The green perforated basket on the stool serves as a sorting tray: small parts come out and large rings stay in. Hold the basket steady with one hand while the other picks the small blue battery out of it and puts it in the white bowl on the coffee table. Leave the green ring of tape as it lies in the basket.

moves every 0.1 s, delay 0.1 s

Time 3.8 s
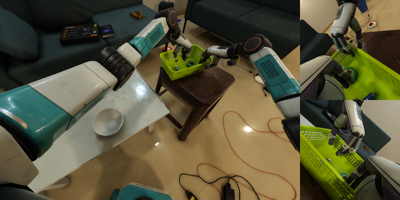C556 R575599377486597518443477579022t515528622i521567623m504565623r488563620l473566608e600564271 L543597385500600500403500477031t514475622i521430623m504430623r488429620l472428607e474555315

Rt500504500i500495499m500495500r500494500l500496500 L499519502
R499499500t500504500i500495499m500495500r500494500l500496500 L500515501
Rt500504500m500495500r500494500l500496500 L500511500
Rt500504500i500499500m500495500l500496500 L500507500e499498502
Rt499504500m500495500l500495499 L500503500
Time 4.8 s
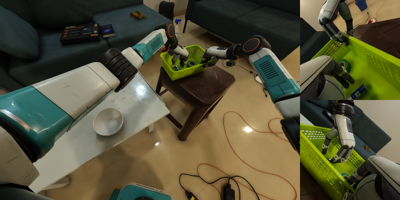C556 R575599377486597518443477579001t515539622i521558622m504552623r488552620l472554607e600564271 L543608385500600500403500477031t515475622i521430623m504430623r488429620l472428607e476555315

Rt500499500l500499500 L500510499i500506500r500506500
Rt500505498i500501500m500498499r500498500l500497500 L500512500t500495500i500507499m500505500r500506500l500506500
Rt501512496i500499500m500497499 L501511500t500495500i500506499m500505500r500506500
Rt502516494i499496499m500496498 L501505500t500496500i500505499m500505500r500506500l500503500
R500500500i499494498m500495497 Lt500495500m500505500r500506500l500503500
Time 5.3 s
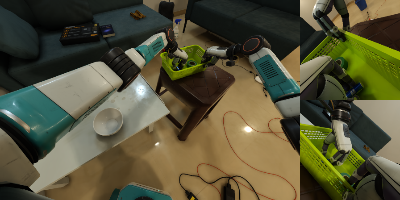C556 R575599377486597518443477579000t515541622i521557621m504552623r488550620l472552607e600564271 L544613385501600500403501477017t515470622i521439622m504437623r488437620l472437607e478554314

Rm501494497r500499500l500499500 Lt500494500m500505500r500506500
Rm501494497 Lt500497500m500505500r500506500l500503500
Rt501513495 Lt500499499i500496501m500505500r500506499
Lt501491497i500499500m500501499r500500499l500503500
Lt502483494i500504499m500502498r500498500
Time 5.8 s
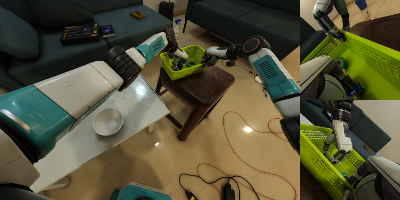C556 R575600377486597518443477579000t515542622i520556621m504552623r488549620l472551606e600564271 L544613386500600500403500477012t515468623i521440622m504443623r487446620l472441607e479553314

Lt502477491i500509498m500504497r500497500
Lt502481493r500501499
L500502499t501483493i499510497m501507497r500503499e497499502
L499496499e493498503
L499488499e490499504
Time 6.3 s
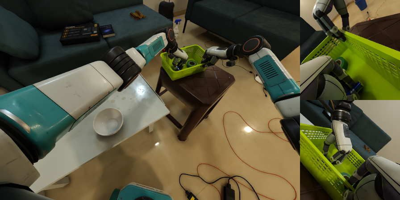C556 R575600377486597518443477579000t515542622i520556621m504552623r488549620l472551606e600564271 L544613385500600500403500477009t516464621i521439622m504442623r487445619l472443607e478553315

L500474500e487498505
L500464500
L499458500
L500457499
L500465499
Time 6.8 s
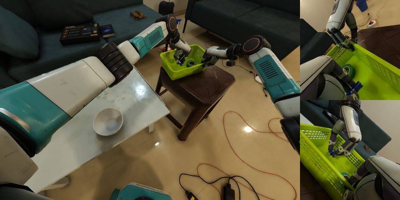C556 R575599377486597518443477579000t515543622i520556621m504552623r487549620l472551606e600564271 L544599385500600500403500477009t516464621i521439622m505442623r487445619l472443607e472551317

L500476500
L499487500
hold
Lt500483493m500507497
hold
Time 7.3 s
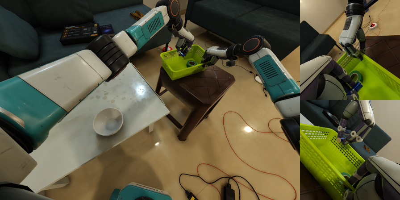C556 R575600377486597518443477579000t515543622i520556621m504552623r487549620l472551606e600564271 L544588385500600500403500477009t516464621i521439622m505442623r487445619l472443607e470548319

L499499499
L493495494
L485491487500498500500
L474491479500497500500t499484494
L466493471500497500500
L461496467499497500500e446522491
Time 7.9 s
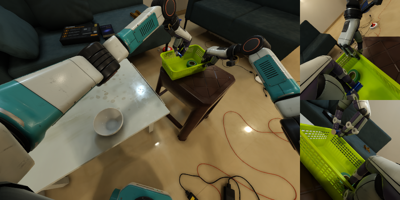C556 R575600377486597518443477579000t515543622i520556621m504552623r487549620l472551606e600564271 L537585380500600500403500475009t516464621i521439622m504442623r487445619l472443607e459554318

L460498466499496500500
Rt500512495i500494498m501493497r500499499 L460500466499496500500
L460502465499497500500
L460505466499497500500
Rr501497499 L460508466499496501500
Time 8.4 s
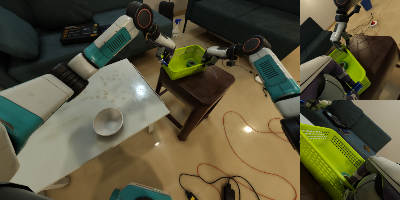C556 R575599377486597518443477579000t515543622i521556621m505552623r487549620l472551606e600564271 L516584362501600501405501468009t515464622i521439622m504442623r487445619l472443607e431565310

L460512467499496501500
L461516468499496500500
L462519469499496500500
L463522469499497500500
L464523469499497500500
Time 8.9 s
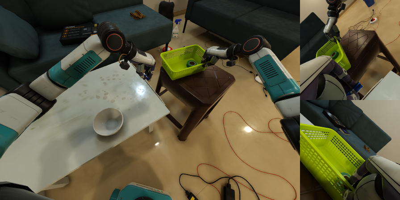C556 R575599377486597518443477579000t515542622i521556621m505552623r488549620l472551606e600564271 L495592344500600501408500461009t515464622i521439622m504442623r487445619l472443607e407569294

L464523469499496500500
L464523470500496500500
L464523470500497500500
L464523469500497501500
L464524469499496501500
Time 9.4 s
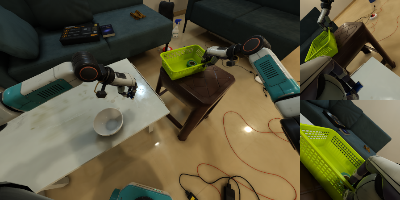C556 R575599377486597518443477579000t515543622i521556621m505552623r488549620l472551606e600564271 L475604327501600500411501455009t515464622i521439622m504442623r487445619l472443607e385563273

L464524470499496500500
L464523471500496500500
Rt500512495r500499499 L465522471500496500500
L468520473500497500500t498484494r501502499
L476515479499498500500
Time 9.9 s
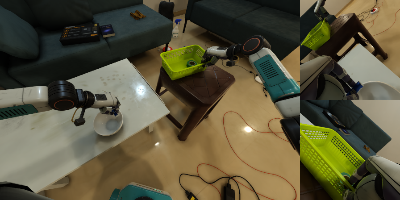C556 R575599377486597518443477579000t515542622i521556621m505552623r488549620l472551606e600564271 L456617311500600500415500448009t515465622i521439622m504442623r487445619l472443607e370537261

L484510484
L491505492
L497502497500499501500
hold
L500499500500500500500
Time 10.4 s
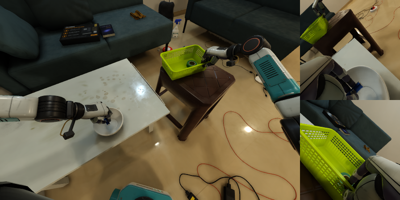C556 R575599377486597518443477579000t515542622i521556621m505552623r488549619l472551606e600564271 L448622304500600500416500446009t515465622i520440622m504442623r488445619l472443607e369524264

L500499500
Rm500492496r500499500
hold
hold
L500508501
L500518502
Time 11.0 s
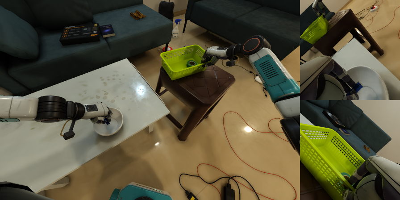C556 R575599377486597518443477579000t515542622i521556621m504552623r488549620l472551606e600564271 L448622304500600500416500446009t515465622i520440622m504442623r488445619l472443607e369524264

L500527503
L501530504
L501526503
L501518502
L500513501
